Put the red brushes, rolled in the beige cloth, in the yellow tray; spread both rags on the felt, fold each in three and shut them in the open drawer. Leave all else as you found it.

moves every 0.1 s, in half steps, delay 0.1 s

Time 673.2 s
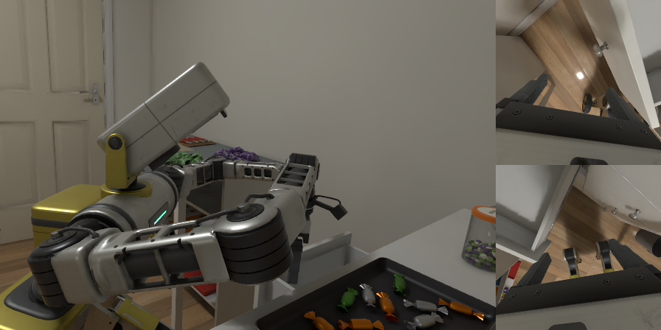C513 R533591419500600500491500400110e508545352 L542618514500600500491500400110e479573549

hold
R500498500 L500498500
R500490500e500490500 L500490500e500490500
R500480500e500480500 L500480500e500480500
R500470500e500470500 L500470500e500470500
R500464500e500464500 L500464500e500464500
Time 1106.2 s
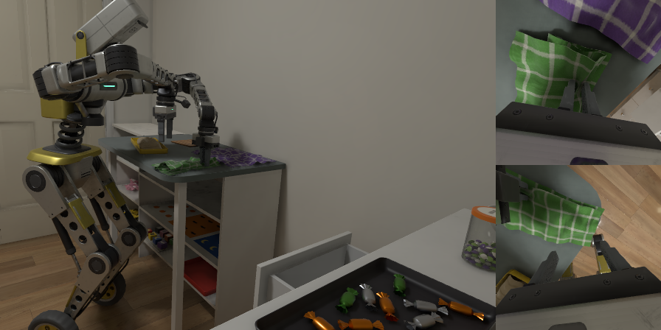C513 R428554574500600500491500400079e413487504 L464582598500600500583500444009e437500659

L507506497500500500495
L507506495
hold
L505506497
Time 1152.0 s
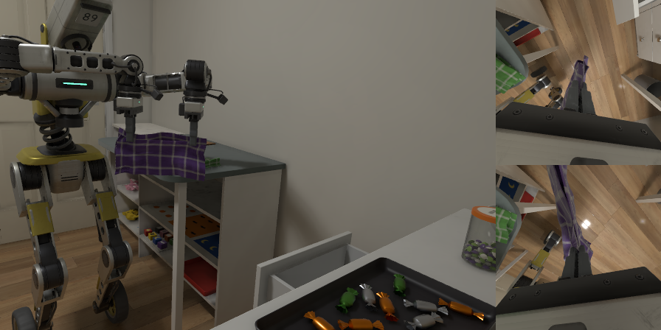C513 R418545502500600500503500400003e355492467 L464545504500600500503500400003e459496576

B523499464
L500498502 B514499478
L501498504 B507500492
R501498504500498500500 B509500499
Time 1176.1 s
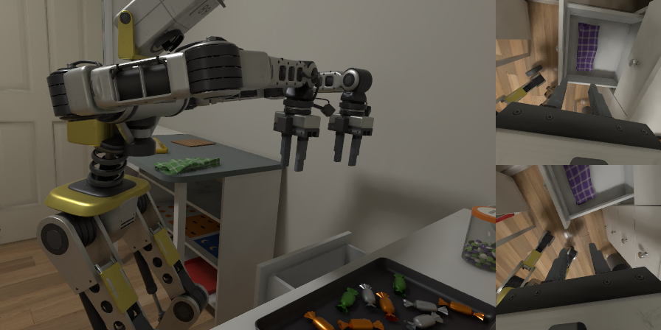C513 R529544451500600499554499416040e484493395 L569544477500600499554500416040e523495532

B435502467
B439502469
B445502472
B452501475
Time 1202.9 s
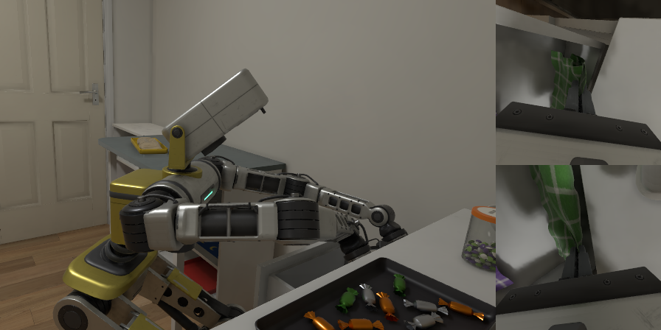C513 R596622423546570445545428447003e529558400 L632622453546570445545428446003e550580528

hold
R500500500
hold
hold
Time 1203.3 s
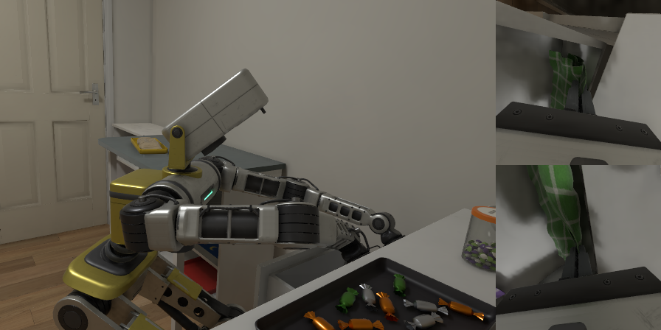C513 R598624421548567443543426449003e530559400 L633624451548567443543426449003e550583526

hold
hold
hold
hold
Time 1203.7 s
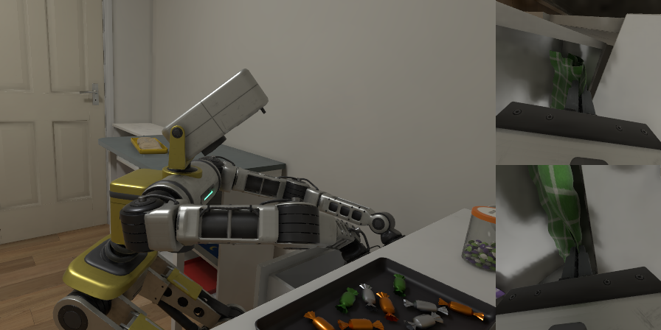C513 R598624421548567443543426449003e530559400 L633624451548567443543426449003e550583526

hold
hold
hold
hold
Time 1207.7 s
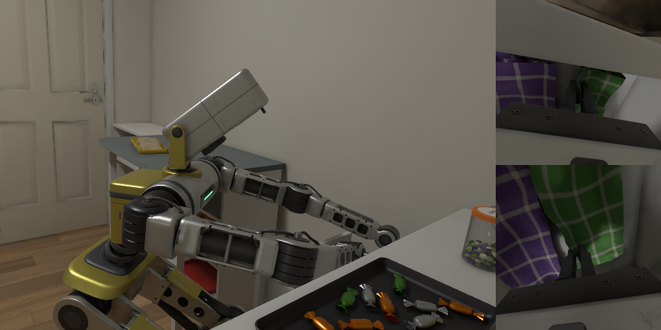C513 R583650440514597483563478426010e529576397 L619650470514597483562477425010e549583512

R494498507514500511509 L493498505509500506509
R494498507514500511500 L495500505507500506500e486496454
R494498509512500509500
R497498505507500506500 L500496500
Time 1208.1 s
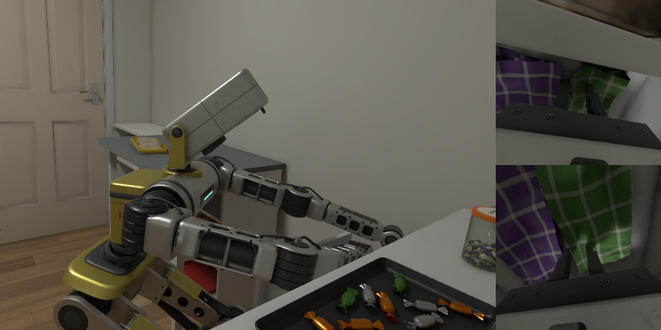C513 R582650441505600494565493424028e529578396 L618650471508599491564488424028e547582501

L500500502
hold
hold
hold
R498496502500502500500 L497498503e512492539
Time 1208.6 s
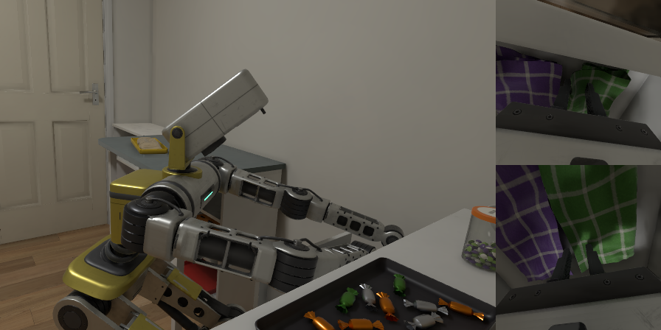C513 R581649442502600497565497424028e529578396 L618650471507599491564488424028e547582499

R495492503 L494494507e518486565
R495488505 L491492512e514486565
R493486505 L490494508498498500500
R492484507 L492492510
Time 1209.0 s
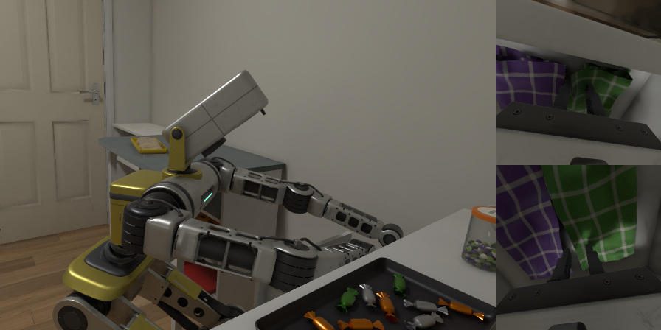C513 R581648443502600497564496423028e529578395 L616649472507599491564489424028e549580509

R494484507 L489494512500500500500
R494482507 L489494512
R494478509 L489492512
R492470510 L488476510
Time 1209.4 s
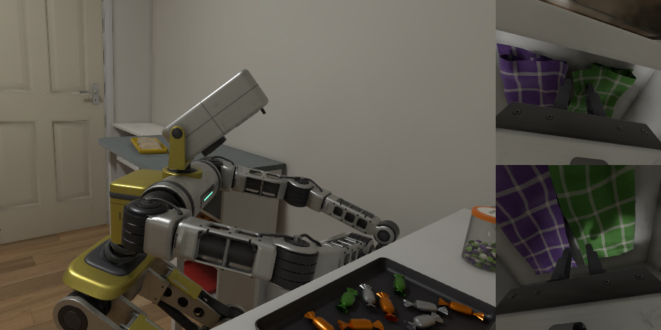C513 R579644444502600497564496423028e529576395 L614648474508599491564488424028e551578518

R489460512 L488458510
R489454514 L488450510
R489452514 L488450510
R484448515 L484444509
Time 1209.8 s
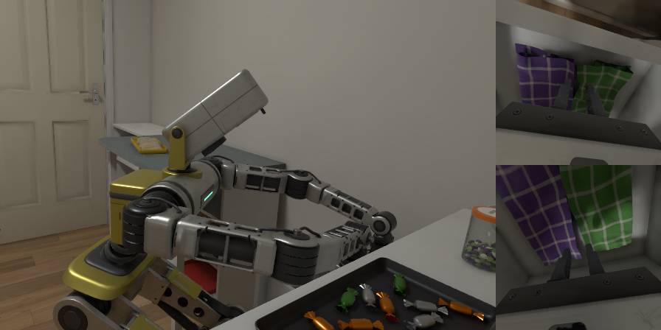C513 R577636446502600497564496423028e529572394 L612640477508599491564488424028e551574525

R480440514498500498500e498458498 L481436510
R478438516497500497500e498456500 L479434514e494460536
R478438516497500497500 L479434514e493456531
R480438516497500497500 L479434512
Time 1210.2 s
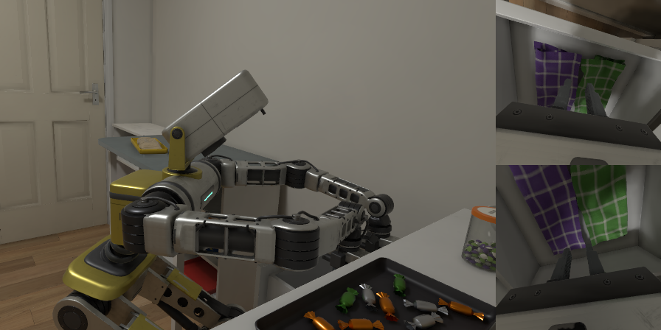C513 R574626449503600496564495423028e529564394 L609629478508599491564488424028e550566532

R480442514497500497500 L481440512
R488464510 L488462508
hold
L500500500
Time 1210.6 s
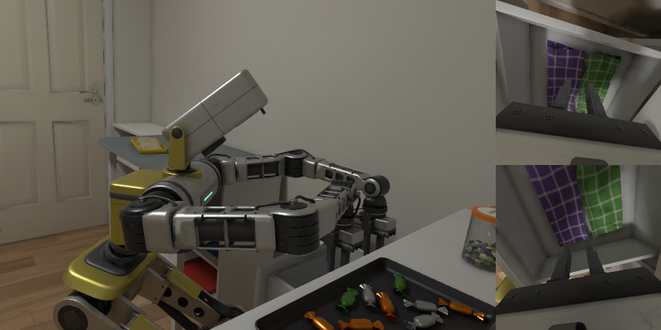C513 R570613452506600494564492423028e528558395 L604616481508599491564488424028e549560537

R500500500
hold
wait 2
L500502500
hold
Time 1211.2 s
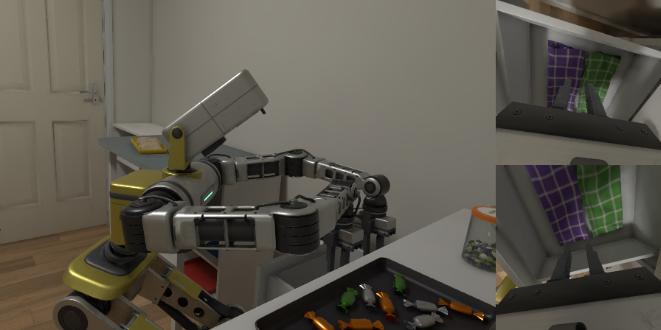C513 R570613452505600494564492423028e528558395 L604615481508599491564488424028e549560537

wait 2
R500498500 L500496500
R500488500e500486502 L500486500e500486502
R500472500e500470502 L500472500e500470502
R500458500e500460502 L500458500e500460502
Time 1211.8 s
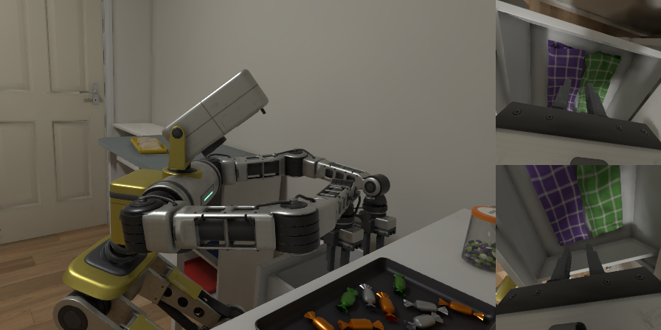C513 R570612452505600494564492423028e528557395 L604614481508599491564488424028e549559537

R500450500e500456502 L500450500e500458502
R500452500e500456502 L500452500e500458502
R500458500e500458502 L500460502e500458502
R500462500e500462502 L500462500e500460500
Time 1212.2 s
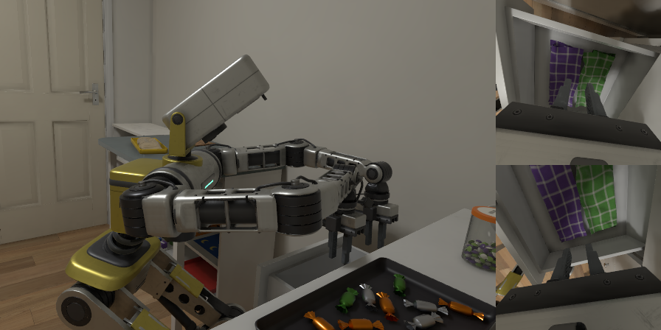C513 R570602452505600494564492423028e528548395 L604604481508599491564488424028e549550537

R500466500e500466502 L500466500e500464500
R500468500e500468500 L500468500e500468500
R500468500e502468500 L500468500e500468502
R500460500e502462500 L500462500e500462502
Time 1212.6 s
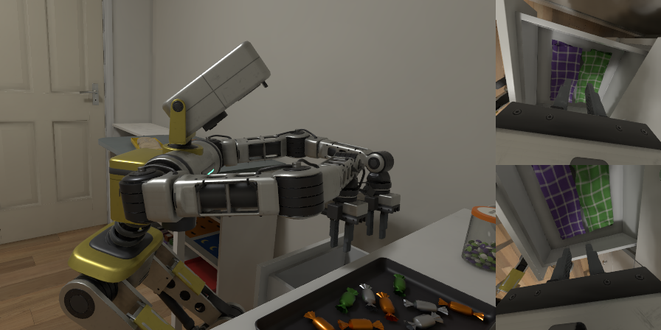C513 R570594452505600494564492423028e528540395 L604597481508599491564488424028e549542537

R500456500e500456502 L500458500e500456500
R500462500e500460502 L500460500e500460500
R500466500e500464502 L500464500e500464500
R500470500e502468500 L500470500e500468500
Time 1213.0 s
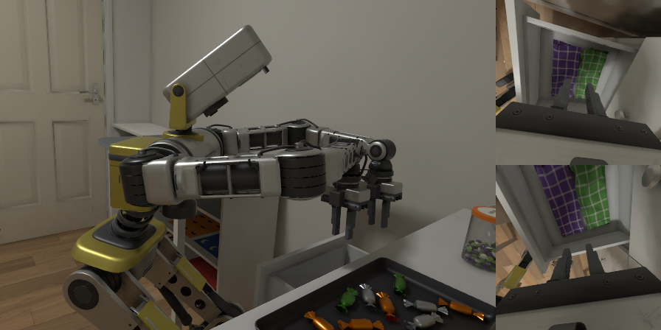C513 R570586452505600494564492423028e528532395 L604588481508599491564488424028e549533537

R500474500e502468500 L500474500e502468502
R500484500e502478500 L500484500e502480500
L500496500e500490500
hold
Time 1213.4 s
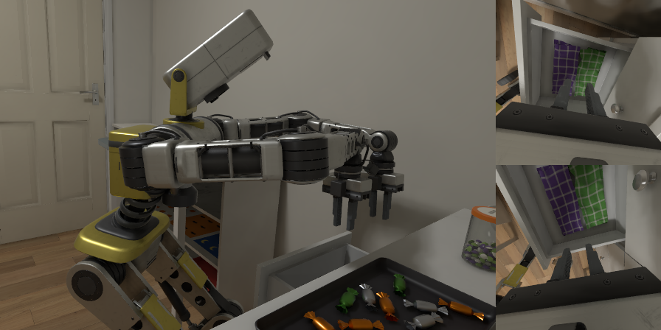C513 R570580452506600494564492423028e528525395 L604583481508599491564488424028e549527537

hold
hold
L498500502500500500496
L482506517497500497500
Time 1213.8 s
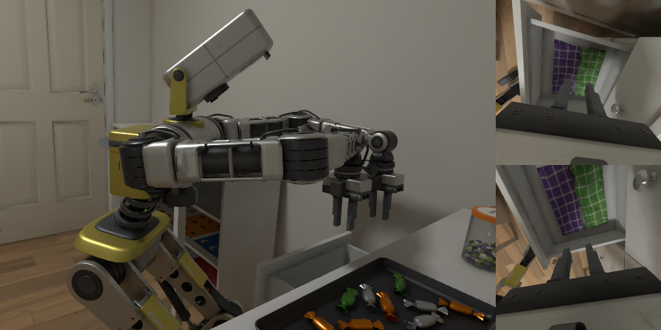C513 R570580452505600494564492423028e528525395 L604583481508599491564488424028e549527537

L466512532493500494495
L456516540492500492500
L456518540492500492496
L456518540491500494500
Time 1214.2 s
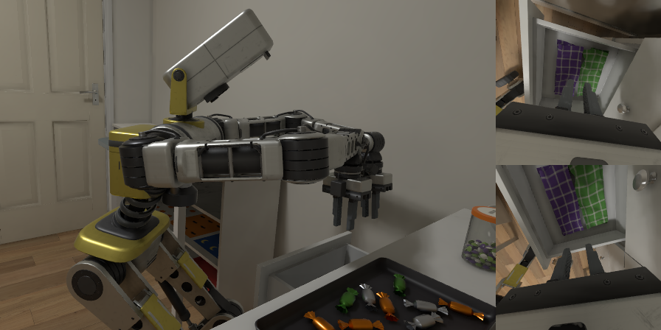C513 R570580452505600494564492423028e528525395 L598585487512598487563483425019e545528549

L456516540491502494495
L456516540493502494500
L456520540493500494500
L456528542489500494500
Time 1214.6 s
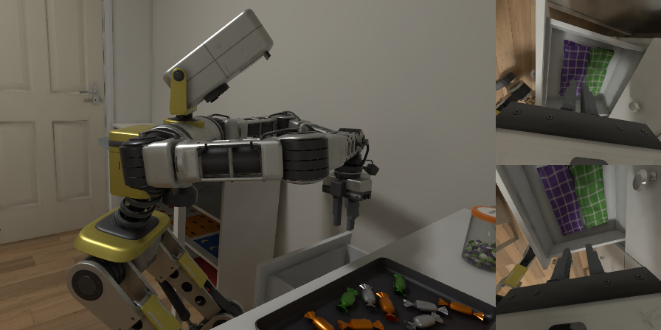C513 R570580452505600494564492423028e528525395 L589589495517597481562475425009e538531564

L458536544488500491497
L457540546488500489500
L456542543486500489495
L454540543486500491500
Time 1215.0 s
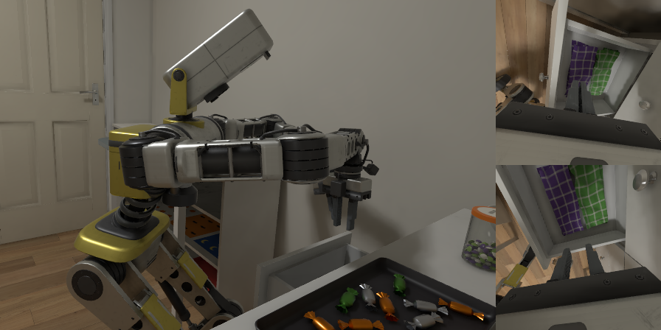C513 R570580452505600494564492423028e528525395 L579596504523593473560465428003e526535578

L456540542488500491500
L466544533488500489500
L476548523488500491500
L482550518490500492500
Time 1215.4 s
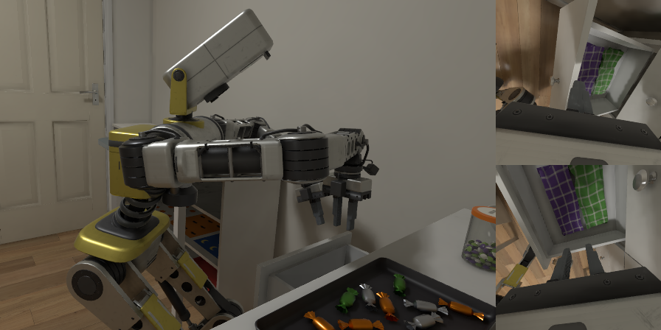C513 R570580452505600494564492423028e528525395 L571605513531588464556453432000e511539588

L486550517490500492500
L492552508492500492500
L502554500493500494500
L506556493493500494500e521512490
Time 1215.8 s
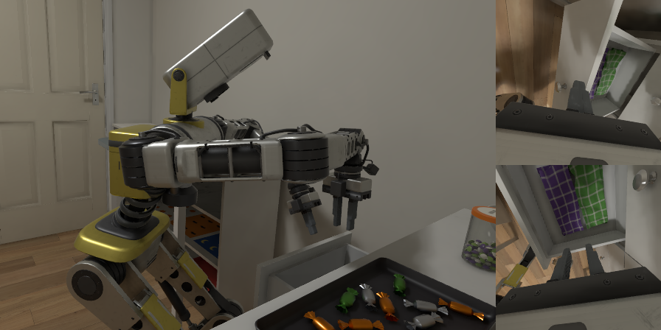C513 R570580452505600494564492423028e528525395 L568616516536583458553444436000e505542590

L505552495493500494500e521508490
L503530497e511506494
hold
L500500500
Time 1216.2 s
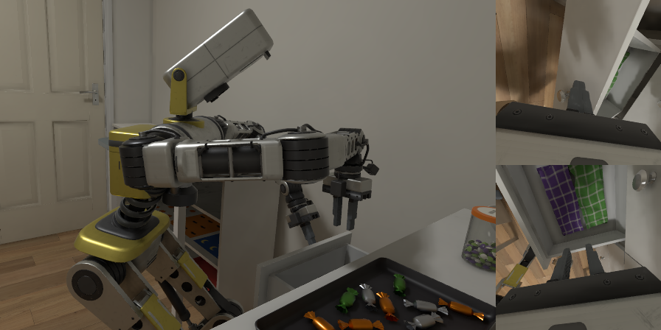C513 R570580452505600494564492423028e528525395 L568626515539580454551440438000e509544588

hold
hold
L505500495498500500500
L508500490
L511500486
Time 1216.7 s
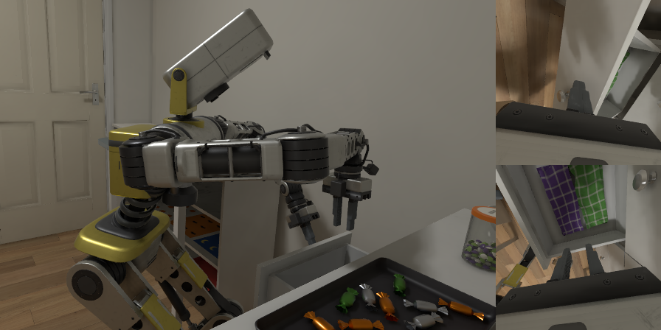C513 R570580452505600494564492423028e528525395 L569626514539580454551440439000e509544588

L511500486
L511500486498500498500
L511500486
L511500486
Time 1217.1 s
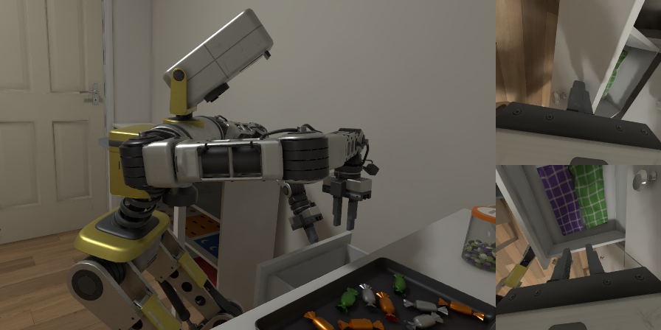C513 R570580452505600494564492423028e528525395 L571626512539579453551439439000e512545587

L512500484
L520500476497500497500
L525500469495500497500
L528500467495500497500
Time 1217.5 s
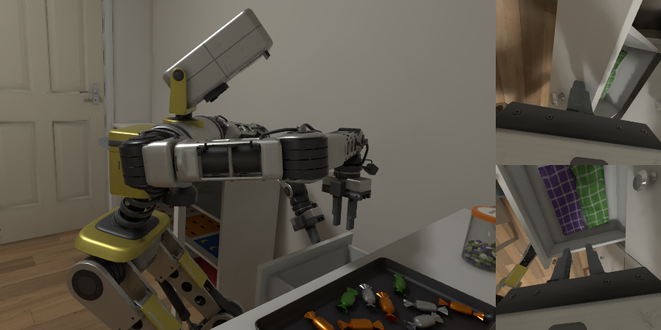C513 R570580453506600494564492423028e528525395 L573626510540579453551438439000e514546585

L528500467495500495500
L531500464493500494500
L533500460493500494500
L536498457493500494500
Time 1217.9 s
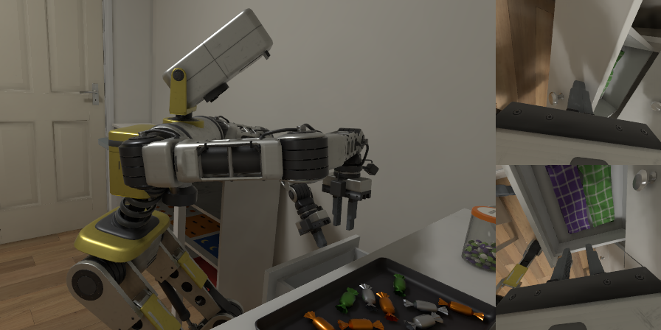C513 R570580453506600494564492423028e528525395 L577626504541576450549435442000e519548582

L536498457493500494500
L536498457493500494500
L536498459493500492500
L536498459493500492500
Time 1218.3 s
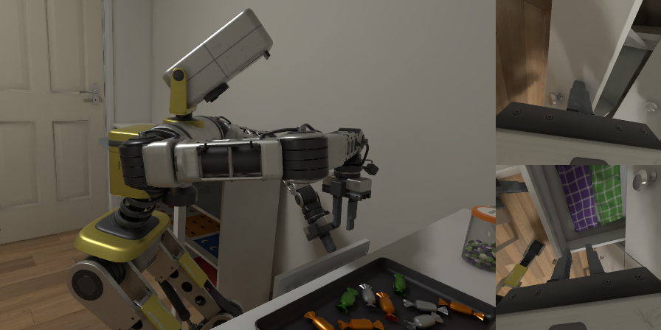C513 R570580452506600494564492423028e528525395 L584626496544573448547432444000e524551577

L536498459493500494500e527512471
L536498457491500494500e527512469
L536498457492500492500
L536498459493500492500
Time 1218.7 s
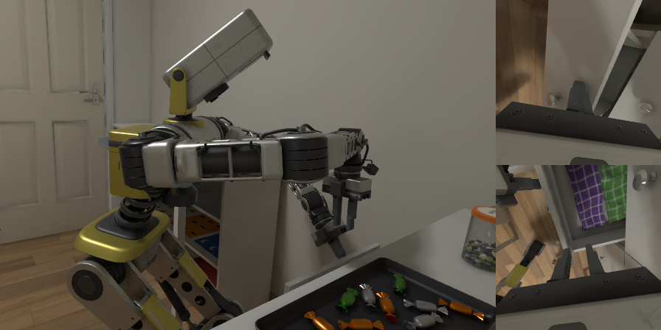C513 R570580452506600494564492423028e528525395 L589626490546570445545428446000e529554572

L536498459493500494500
L536496459493498494500
L536496459493498494500
L536496459493500494500
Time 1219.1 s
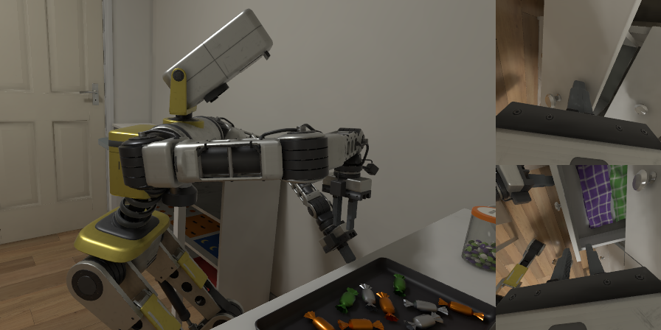C513 R570580452506600494564492423028e528525395 L596626482549565442542424450000e532558567

L538496459493500494500
L538496459493500492500
L538496459493500492500
L538494459493500494500
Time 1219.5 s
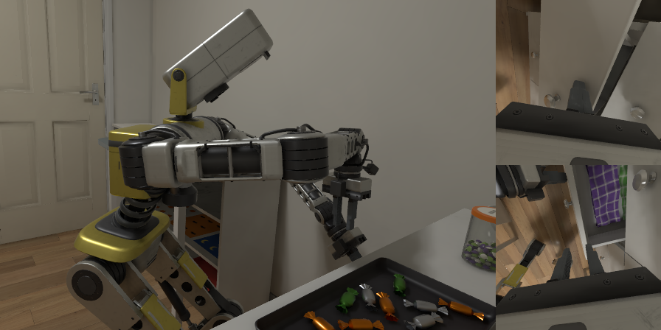C513 R570580452506600494564492423028e528525395 L602626475551561439539421453000e536561560

L538494459493498494500
L538494459492498492500
L538494459492498492500
L537494461493500494500
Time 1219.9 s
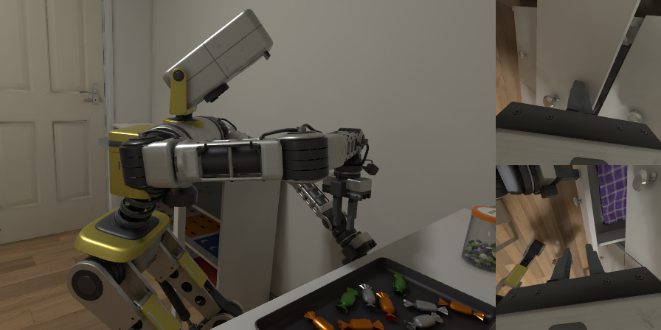C513 R570580452505600494564492423028e528525395 L608626467553557437536418457000e539564553

L537494461493500494500
L538494459493498492500
L537492461493498492500
L534492465493500494500
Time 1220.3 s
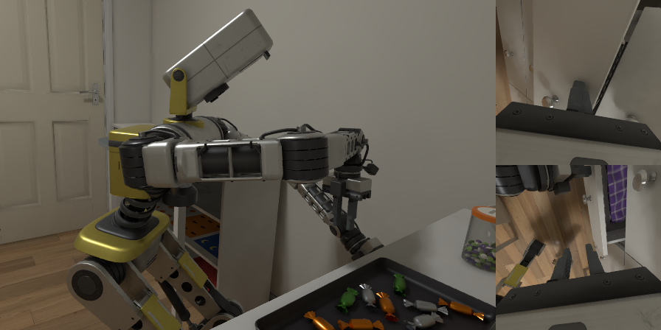C513 R570580452506600494564492423028e528525395 L614626460554552434533415460000e542565545

L532492468495500495500
L531492470495498495500
L529492472495498495500
L526492475
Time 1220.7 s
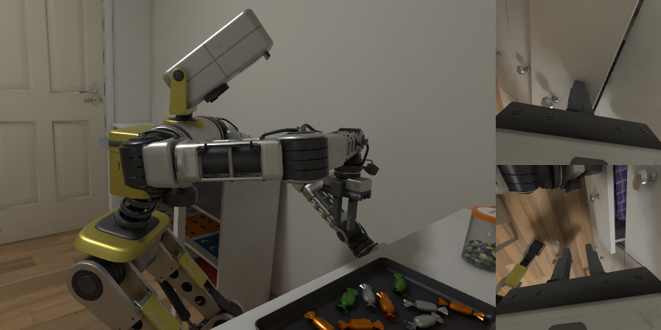C513 R570580452505600494564492423028e528525395 L618626455555549433531413462000e544564536

L523492480
L520492482
L518492483
L515492487
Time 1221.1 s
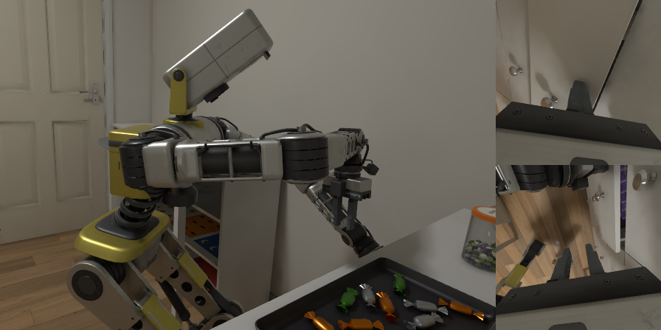C513 R570580452505600494564492423028e528525395 L621626451556548432531412463000e546563530

L512492492
hold
hold
L512492492
